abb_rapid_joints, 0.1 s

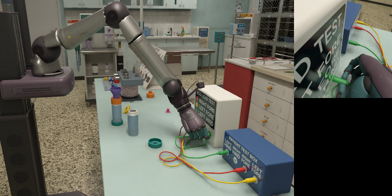R joints 26 67 4 74 96 -20 -29, 669 -306 32, 46 12 -88, 2 -99 -13, 2, tips 18 34 106, 18 58 109, 7 45 63, -10 43 56, -22 42 51. Torso joints 761. Base. Camera 261 -1123 486, 20 93 -31, 98 -21 0
MoveAbsJ [26.3,66.8,4.1,74.5,96.2,-20.4,-29.2], vmax, fine, tool0;
g_MoveTo 2.3;
Set_thumb [17.5,34.0,106.5];
Set_index [18.2,57.7,109.3];
Set_middle [6.6,44.9,62.6];
Set_ring [-10.2,43.4,55.7];
Set_little [-22.2,42.1,51.1];
Set_torso [761.4];
Set_base [0.0,0.0,0.0];

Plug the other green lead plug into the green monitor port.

MoveAbsJ [26.3,66.8,4.2,74.5,96.2,-20.5,-29.1], vmax, fine, tool0;
g_MoveTo 10.8;
Set_thumb [17.5,27.0,107.5];
Set_index [17.2,65.7,108.3];
Set_middle [6.6,43.9,65.5];
Set_ring [-10.2,42.4,57.7];
Set_little [-22.2,41.1,52.1];
Set_base [-0.1,0.0,0.0];
